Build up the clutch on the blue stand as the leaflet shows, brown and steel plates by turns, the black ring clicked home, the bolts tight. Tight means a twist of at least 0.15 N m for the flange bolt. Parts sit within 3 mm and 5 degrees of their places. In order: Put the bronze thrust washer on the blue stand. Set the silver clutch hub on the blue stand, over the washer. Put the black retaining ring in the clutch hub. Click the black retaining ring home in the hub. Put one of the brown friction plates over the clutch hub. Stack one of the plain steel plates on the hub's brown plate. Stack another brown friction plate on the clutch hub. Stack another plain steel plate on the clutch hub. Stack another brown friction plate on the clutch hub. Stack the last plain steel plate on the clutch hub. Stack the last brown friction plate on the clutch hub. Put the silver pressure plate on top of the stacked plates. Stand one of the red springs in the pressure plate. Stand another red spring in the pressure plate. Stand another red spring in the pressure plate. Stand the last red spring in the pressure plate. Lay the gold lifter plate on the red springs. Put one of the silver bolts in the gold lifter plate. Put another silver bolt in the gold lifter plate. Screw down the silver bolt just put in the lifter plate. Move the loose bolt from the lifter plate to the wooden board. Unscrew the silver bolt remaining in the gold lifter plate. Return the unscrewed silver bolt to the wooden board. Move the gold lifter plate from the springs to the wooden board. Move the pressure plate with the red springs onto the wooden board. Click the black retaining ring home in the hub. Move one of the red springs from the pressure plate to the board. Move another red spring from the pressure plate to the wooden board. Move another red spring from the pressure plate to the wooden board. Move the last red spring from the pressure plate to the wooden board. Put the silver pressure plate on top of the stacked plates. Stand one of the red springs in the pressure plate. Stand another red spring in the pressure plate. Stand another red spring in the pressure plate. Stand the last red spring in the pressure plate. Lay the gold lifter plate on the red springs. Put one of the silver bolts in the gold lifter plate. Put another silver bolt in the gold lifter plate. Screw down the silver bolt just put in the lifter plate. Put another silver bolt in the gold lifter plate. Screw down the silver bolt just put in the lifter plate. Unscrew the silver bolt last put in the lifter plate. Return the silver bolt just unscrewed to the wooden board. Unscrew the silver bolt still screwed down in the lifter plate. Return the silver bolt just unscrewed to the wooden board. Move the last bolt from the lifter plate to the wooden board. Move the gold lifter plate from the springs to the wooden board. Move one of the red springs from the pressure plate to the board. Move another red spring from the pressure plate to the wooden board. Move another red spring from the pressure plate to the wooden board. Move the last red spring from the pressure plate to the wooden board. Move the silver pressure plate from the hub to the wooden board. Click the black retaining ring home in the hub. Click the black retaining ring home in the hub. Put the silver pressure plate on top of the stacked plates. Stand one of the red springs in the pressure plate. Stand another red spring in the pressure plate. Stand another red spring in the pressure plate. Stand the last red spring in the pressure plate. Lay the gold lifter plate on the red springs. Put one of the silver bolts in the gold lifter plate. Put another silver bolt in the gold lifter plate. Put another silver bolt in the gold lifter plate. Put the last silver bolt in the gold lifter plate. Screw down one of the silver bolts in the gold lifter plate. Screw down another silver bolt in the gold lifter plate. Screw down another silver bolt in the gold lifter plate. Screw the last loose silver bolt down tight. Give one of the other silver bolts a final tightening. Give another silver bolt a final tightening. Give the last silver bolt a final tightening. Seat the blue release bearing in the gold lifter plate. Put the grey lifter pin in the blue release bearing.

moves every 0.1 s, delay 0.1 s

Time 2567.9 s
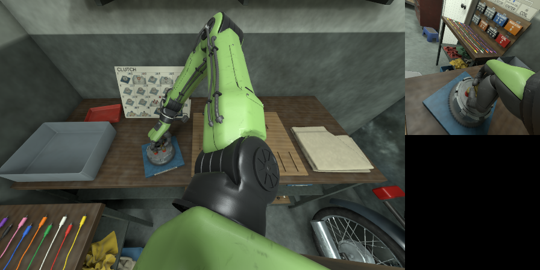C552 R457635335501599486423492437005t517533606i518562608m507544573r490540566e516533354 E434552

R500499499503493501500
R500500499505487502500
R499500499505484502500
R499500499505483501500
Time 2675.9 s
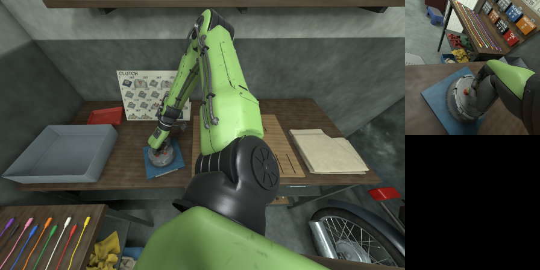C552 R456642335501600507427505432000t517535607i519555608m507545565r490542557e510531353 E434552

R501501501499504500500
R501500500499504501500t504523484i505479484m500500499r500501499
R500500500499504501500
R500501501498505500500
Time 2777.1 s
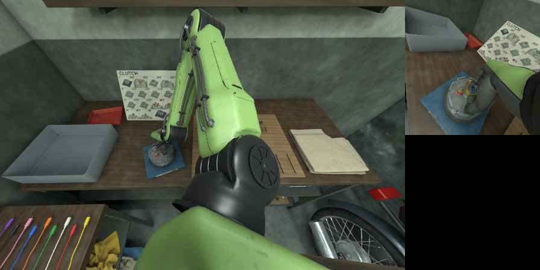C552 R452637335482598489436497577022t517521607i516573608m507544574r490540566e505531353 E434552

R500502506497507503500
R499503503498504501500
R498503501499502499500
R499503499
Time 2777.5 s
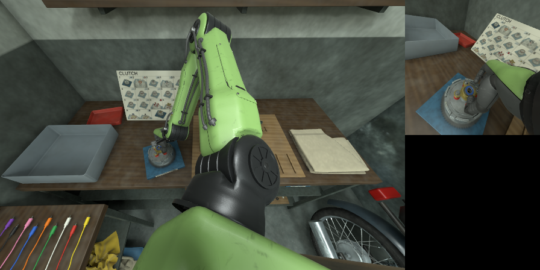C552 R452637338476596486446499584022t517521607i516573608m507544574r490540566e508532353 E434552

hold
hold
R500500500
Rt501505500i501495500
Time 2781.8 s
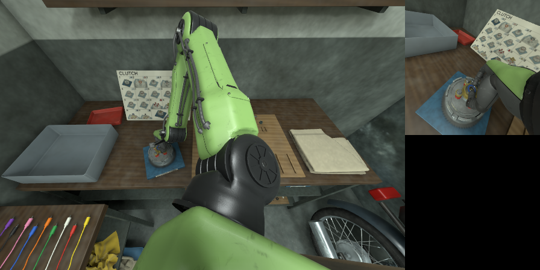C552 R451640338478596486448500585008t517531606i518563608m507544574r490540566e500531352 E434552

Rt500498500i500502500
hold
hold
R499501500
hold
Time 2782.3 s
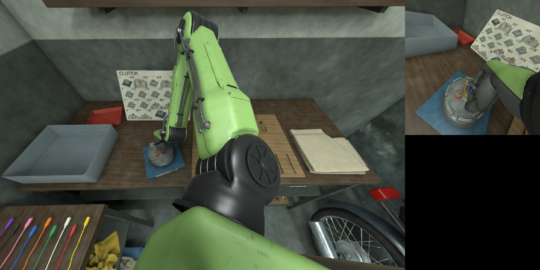C552 R451639338477596486448500585016t517525607i517568608m507544574r490540566e500531352 E434552

R500502500
hold
R500501500
R500500499500500500500
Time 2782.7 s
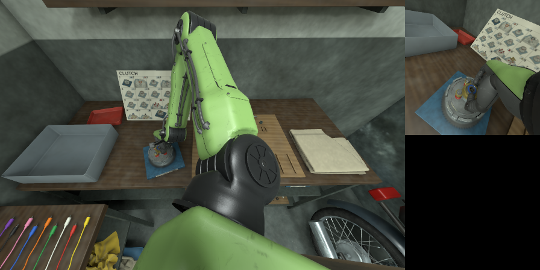C552 R451640338478597486448500585015t517526607i517568608m507544574r490540566e499531352 E434552

R500500499
hold
hold
Rt500505500i500495500
hold
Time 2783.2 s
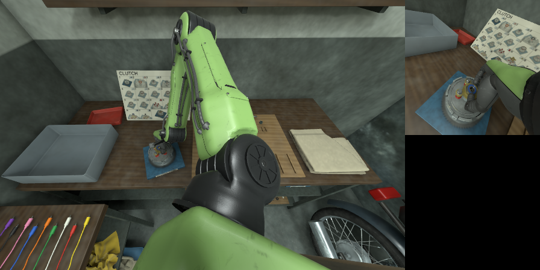C552 R451640338478597486448500585015t517526607i517568608m507544574r490540566e498531352 E434552

Ri500495500
Rt500499499i500499499
Rt500502498i501497498m500500499r500500499
Rt500504497i501495497m500500497r500500497
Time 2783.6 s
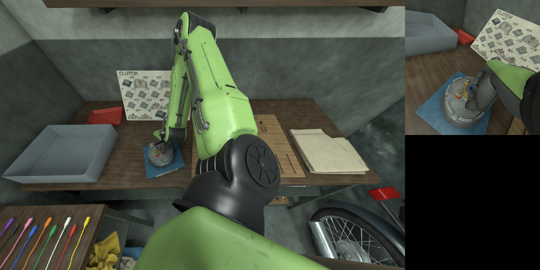C552 R451640338478597486448500585012t517527607i517565608m507544574r490540566e498531352 E434552

Rt500506498i501494498
Rt501506498i501493498m500500497r500500497
Rm500500497r500500497
Rm500500497
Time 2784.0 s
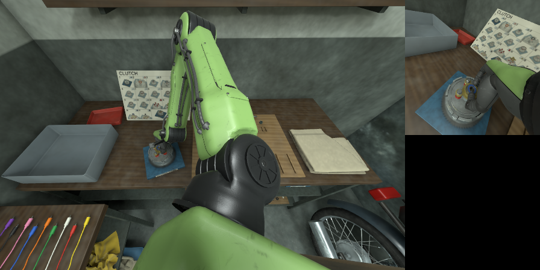C552 R451640338478597486448500585012t517528607i517565608m507544571r490540563e498531352 E434552

Rm500500497r500500497
R500499500500499500500
R499498500501496499500m500500497r500501497
R499497500503492498500
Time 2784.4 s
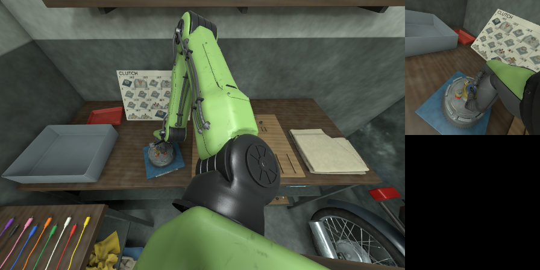C552 R451640338478597486447500584012t518528607i517565608m507544567r490540559e499531352 E434552

R499497500504488497500m500500497r500501498
R499497500505486496500
R499498500506485495500m500501498r500501498
R499498500506484495500
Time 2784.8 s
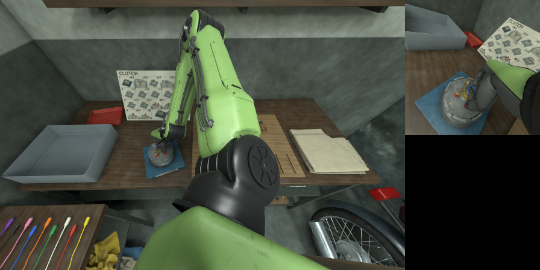C552 R451639338486598489432499573012t518528607i517565608m507544564r490541557e504531352 E434552

R499498499506484495500
R499498499506485496500
R499499500506487496500
R499500500504489497500
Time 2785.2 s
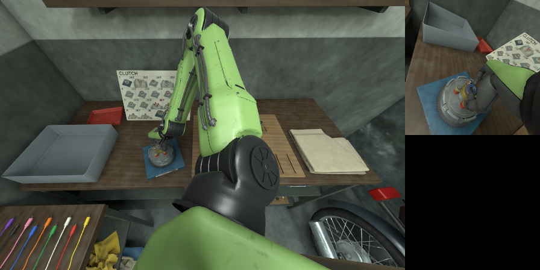C552 R451638338495600496417498556012t518528607i517565608m507545563r490542556e506530353 E434552

R499500500503492498500
R500499499502495499500
R500499499501496499500
R500500499501498499500
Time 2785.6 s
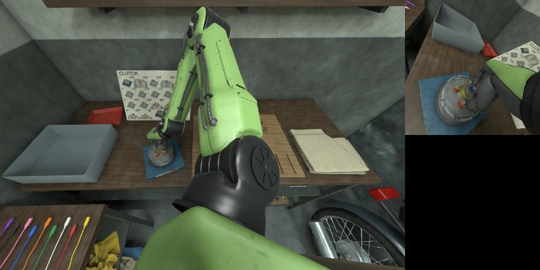C552 R451638338498600500411498546012t518528607i517565608m507545563r490542556e507530353 E434552

hold
R500500500500500500500
hold
hold
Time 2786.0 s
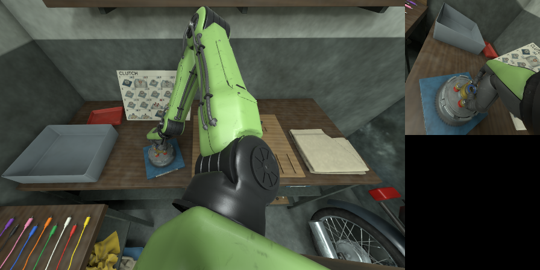C552 R451638338498600501411498545012t518528607i517565608m507545563r490542556e507530353 E434552

hold
hold
hold
R500501500
hold
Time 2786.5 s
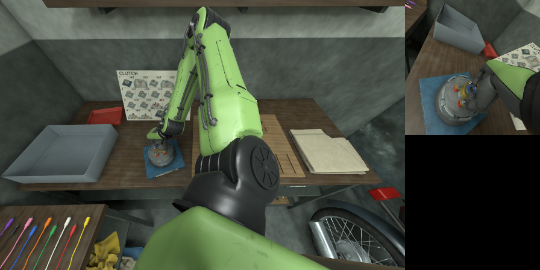C552 R451638338498600500411498545012t518528607i517565608m507545563r490542556e507530353 E434552

hold
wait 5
R499500499500501500500
hold
hold
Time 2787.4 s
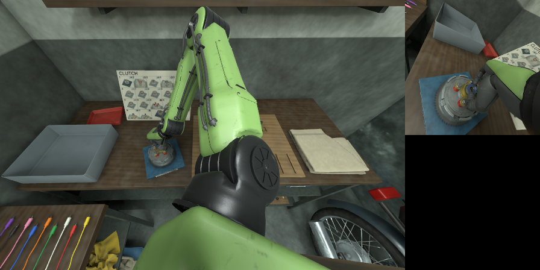C552 R451639338499600500411499546012t518528607i517565608m507545563r490542556e506530352 E434552

hold
hold
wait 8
R500501500
R500502500
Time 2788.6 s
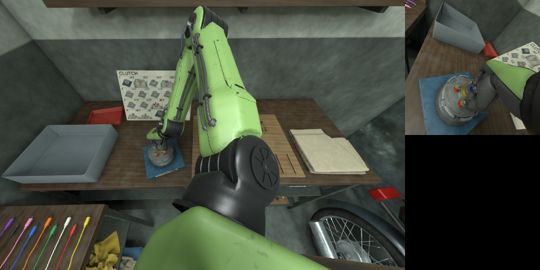C552 R451639338499600500411499546012t518528607i517565608m507545563r490542556e506529352 E434552

R500502499
R500501499t499506497i501493496r500501500
hold
R500500500
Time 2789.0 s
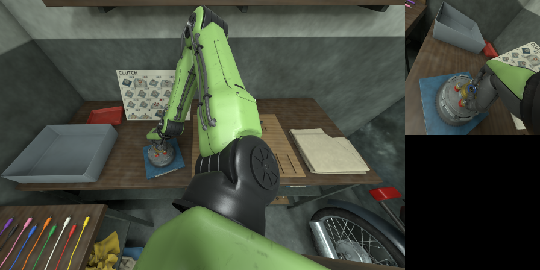C552 R451639338499600500411499546012t518528607i517565608m507545563r490542556e506529352 E434552

hold
hold
hold
R500501500
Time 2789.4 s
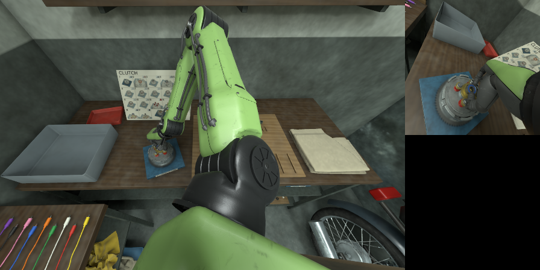C552 R451639338499600500411499546012t517528607i517565608m507545563r490543556e506530352 E434552

R500502500
hold
R500501500
hold
hold
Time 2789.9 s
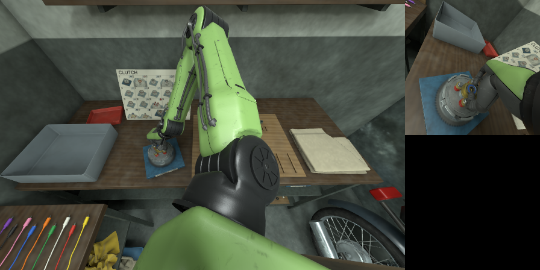C552 R451639338499600500411499546012t517528607i517565608m507545563r490543556e506530352 E434552

Rt500504498i501496498
Rt500501500i500499500
Rt500499500i500501500
Rt500497500i500503500
Rt499495500i499504500
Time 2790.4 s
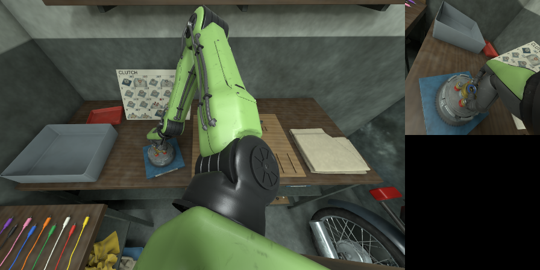C552 R451639338499600500411499546012t517527607i517565608m507545563r490543556e506530352 E434552

Rt499497500i499504500m500499505r500498504
Rt500499500m500498507r500499505
Rm500498508r500499505
Rm500500506r500499506
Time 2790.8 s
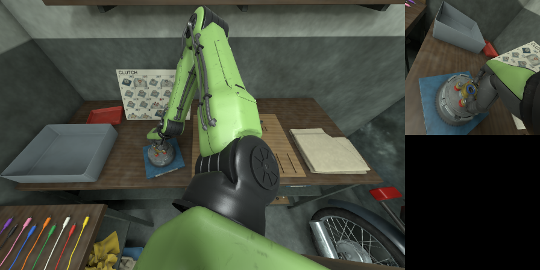C552 R451639338499600500411499546018t516524607i517570608m507544567r490542559e506530352 E434552

hold
Rm500501502r500499504
hold
hold
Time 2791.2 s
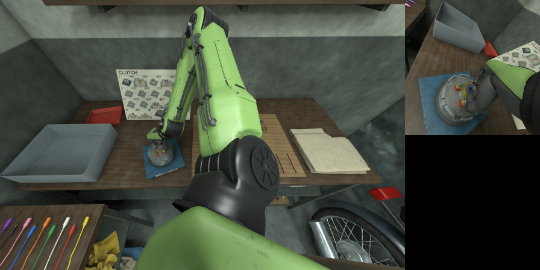C552 R451639338499600500411499546018t517524607i517570608m507544573r490540565e506530352 E434552

R500495499501499502500
R501489499503499504500t500501499i500499499
R502486501508500504500t500503499i500497499r500500499
R503487504512501501500t500501500i500499500r500500501
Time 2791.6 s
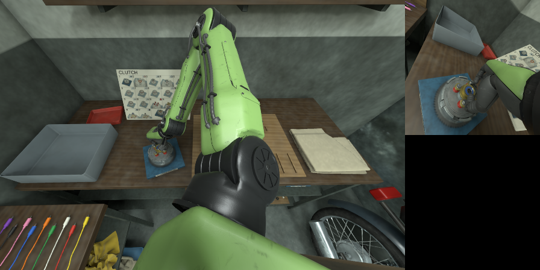C552 R451636338495600504411494545017t517524606i517569607m507544574r490540566e511531353 E434552

R505493515515502499500t500502500i500498500r501500500
R509502526516502496500t500499500i500500501r500500501
R517515530511504495500t500501500
R523525530503506495500t500499500
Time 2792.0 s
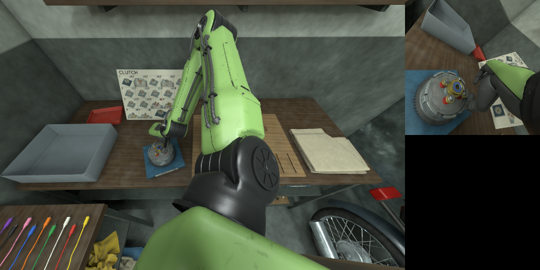C552 R455634347499597525412487545015t517526606i517568608m507544574r490540566e512531354 E434552

R519530526495503496500t500501500
R512530522490500498500t500499500
R507524523490496499500t501500500
R505519526491494499500t500499500
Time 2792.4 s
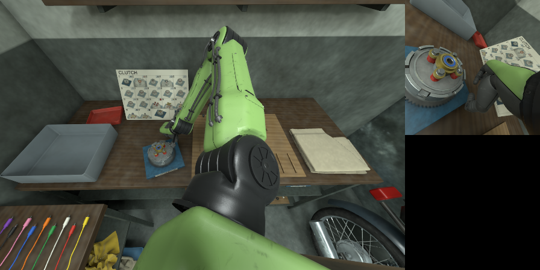C552 R462647358504599517413496549015t517526606i517568608m507544574r490540566e520540355 E434552

R505513530493493500500t500501500
R507509532494492500500t499500500
R509505533495491501500
R511502532496490502500
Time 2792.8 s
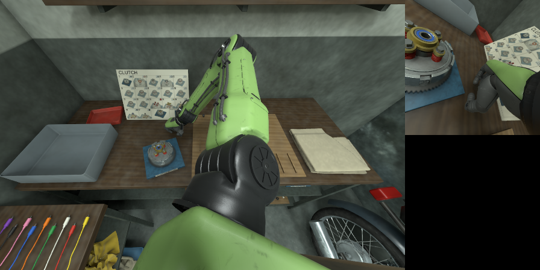C552 R465652371503600507408501538015t517526606i517568608m507544574r490540566e528544355 E434552

R513498532496491503500
R515493532496491503500
R516488532496491503500
R516484531496492503500
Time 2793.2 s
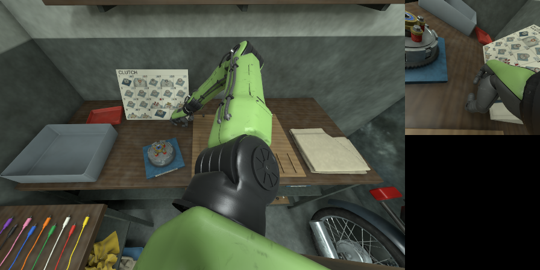C552 R471650385499600501403499525015t517526606i517568608m507544574r490540566e534548354 E434552

R514477531496493504500
R512469531495495504500t501500500
R511464531495498503500
R512462531495501502500
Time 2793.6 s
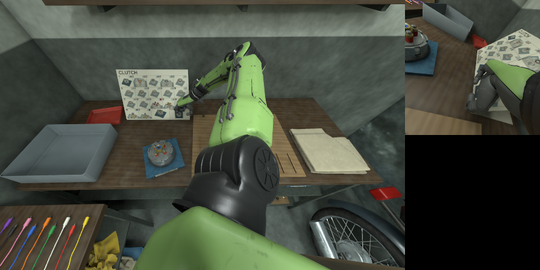C552 R477639398493600494401494516015t517526606i517568608m507544574r490540566e536548354 E434552

R522472530496505502500
R534487527497509501500
R542507520498512499500
R543520514499513496500
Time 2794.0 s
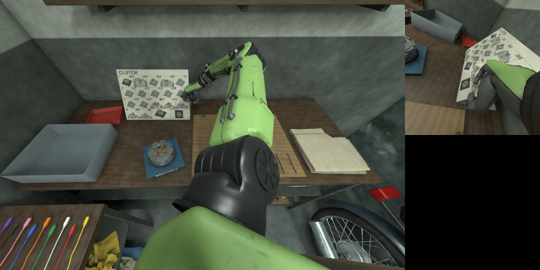C552 R488630411490599489404493526015t517526606i517568608m507544574r490540566e536548353 E434552

R537526507499512494500
R529526503499511493500
R520521500499510494500
R512515499499507495500
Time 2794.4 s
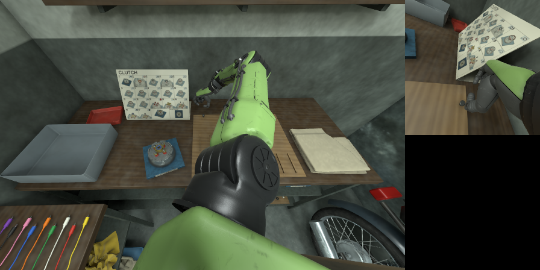C552 R503640413496599489410501543015t517526606i517568608m507544574r490540566e541553352 E434552

R506509500499504496500
R503505500500502498500
hold
R501500499
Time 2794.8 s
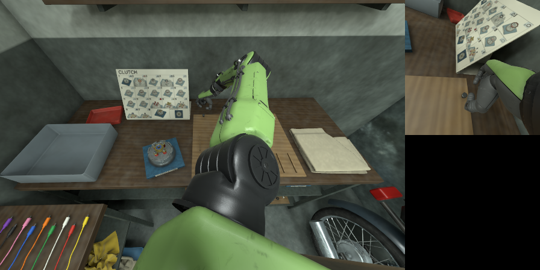C552 R506644413499599488412505548015t518526606i517568608m507544574r490540566e541554352 E434552

hold
hold
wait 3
R499506499501504499500
R499513499502508499500
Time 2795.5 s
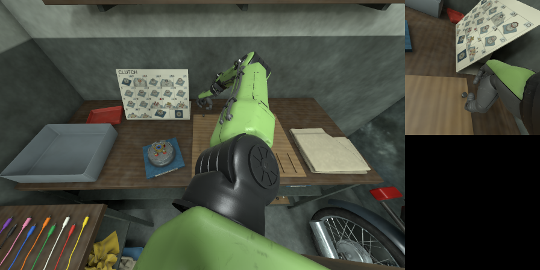C552 R506644413499599488412505547015t518526606i517568608m507544574r490540566e541554352 E434552

R499518499503512499500
R499519499504515499500
R500519499504517499500
R501517499504517499500
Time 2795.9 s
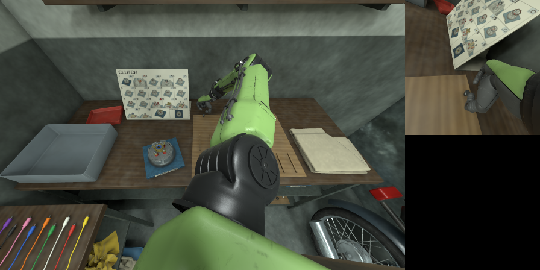C552 R506651413499600491421505562015t518526606i517568608m507544574r490540566e543555351 E434552

R500514500504516499500
R500510500504514499500
R500507500503511499500
R500504499502508499500
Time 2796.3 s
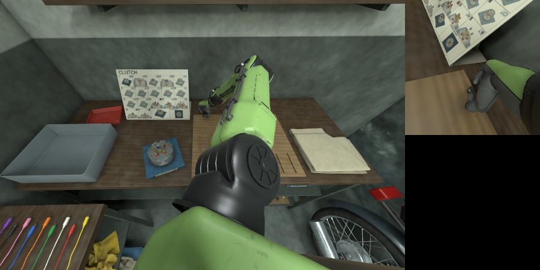C552 R506657413499600497438502579015t518526606i517568608m507544574r490540566e544556351 E434552

R499502499501506499500
R500501500501503500500
R500501500501501500500
hold
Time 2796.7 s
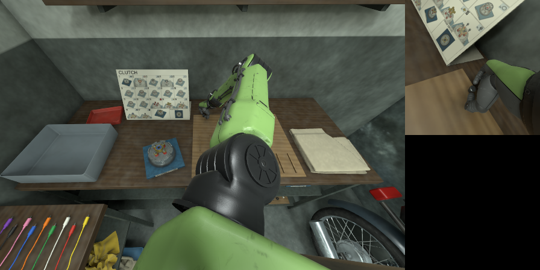C552 R506659413500600500446500584015t518526606i517568608m507544574r490540566e543555352 E434552

hold
Rt500504500i501495500
Rt500505500
Ri501494500
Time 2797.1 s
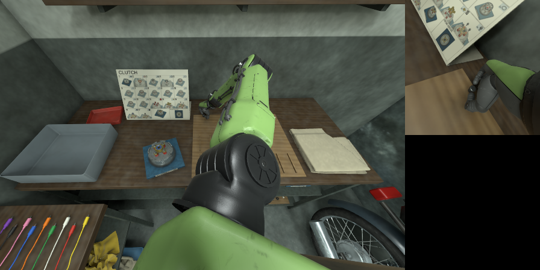C552 R506659413500600500446500584012t518527606i518566608m507544574r490540566e543555352 E434552

Ri500494500
Ri500494500
Rt500502500i500494500
Rt500501500i500499499
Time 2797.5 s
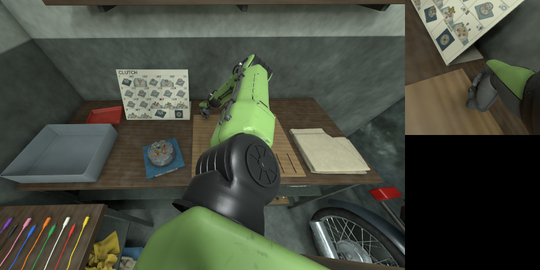C552 R506659413500600500446500584006t517531607i518559609m507544574r490540566e543555352 E434552

Rt500501499i500498498r500500499
Rt501504498i501496497m500500497r500500497
R500500500
Rt500504498i501495498m500500497r500500497
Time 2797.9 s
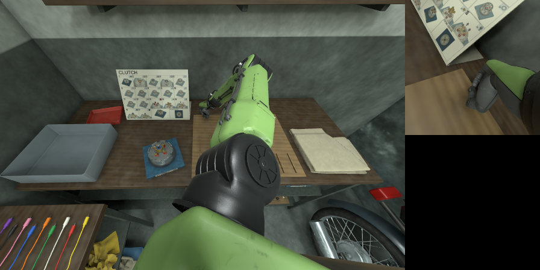C552 R506659413500600500446500584004t518532606i518558608m507544572r490540564e543555352 E434552

Ri501494498m500500497r500500497
Rm500500497
Rm500500497r500500497
hold
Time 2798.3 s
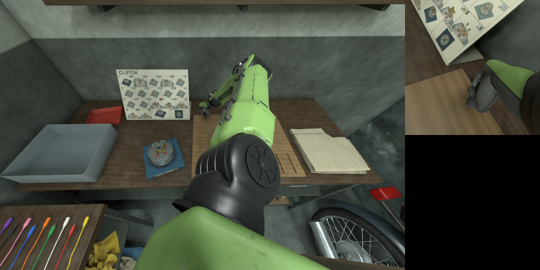C552 R506659413500600500446500584003t518533606i518558608m507544568r490540561e543555352 E434552

Rm500500497r500501497
hold
R500498500
R500493500m500501497r500501498e500492500
R500487499e500487500
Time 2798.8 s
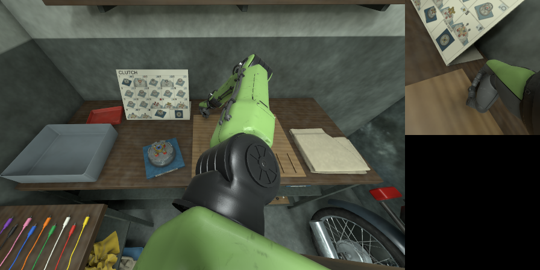C552 R506659413500600500446500584003t518533606i518558609m507544565r490541558e543555352 E434552

R500486499e500486500
R500491499e500492500
hold
hold
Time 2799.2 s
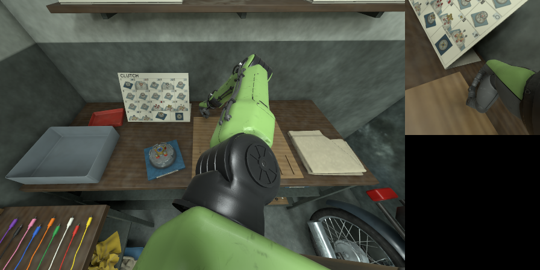C552 R506659413500600500446500584004t518533606i518558609m507545563r490542556e543555352 E434552

hold
hold
hold
hold
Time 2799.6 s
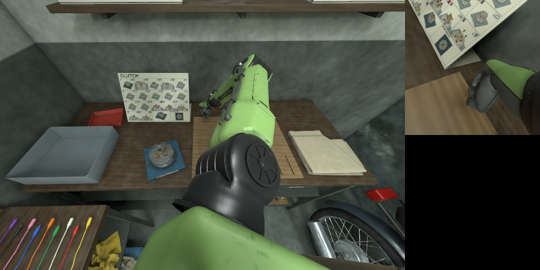C552 R506659413500600500446500584004t518533606i518558609m507545563r490542556e543555351 E434552

hold
R500495500e500495500
R500487500e500487500
R500481499e500481500
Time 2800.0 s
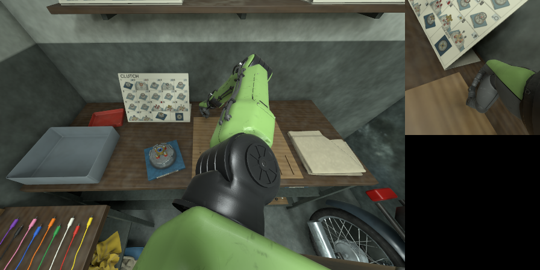C552 R506659413500600500446500584004t518533606i518558609m507545563r490542556e543556351 E434552

R500481498e500482500
R500488499e500488500
hold
R500500500
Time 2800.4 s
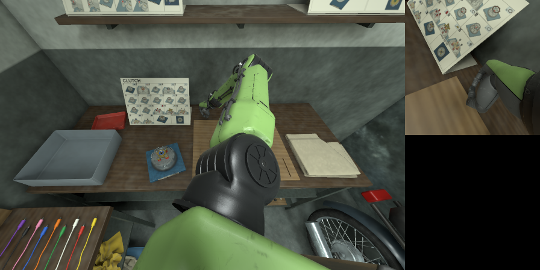C552 R506659413500600500446500584004t518533606i518558609m507545563r490542556e543555352 E434552

hold
hold
hold
R490500493500497499500
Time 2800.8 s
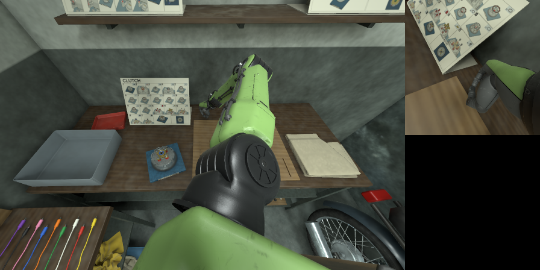C552 R506659413500600500446500584004t518533606i518558609m507545563r490542556e543555352 E434552

R479501485499493499500
R469502476499489498500
R463501470499487498500
R460499466499486498500
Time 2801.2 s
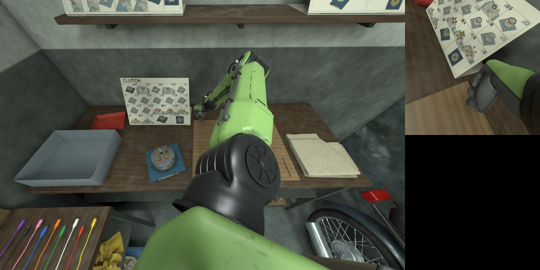C552 R496660405502600499437502577004t518533606i518558609m507545563r490542556e540554352 E434552

R460497465499486498500
R462496463499485498500
R463494462498485499500
R464492462498486499500
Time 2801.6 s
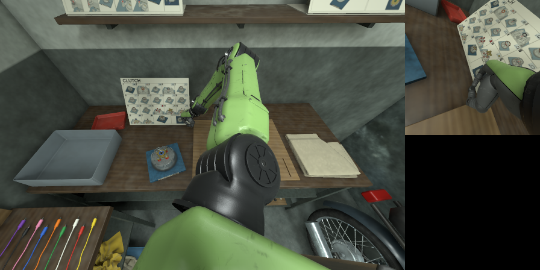C552 R479658390506600499421506562004t518533606i518558609m507545563r490542556e532549354 E434552

R464491461498486498500
R466489461498486498500
R467487460498485499500
R469485459498485500500
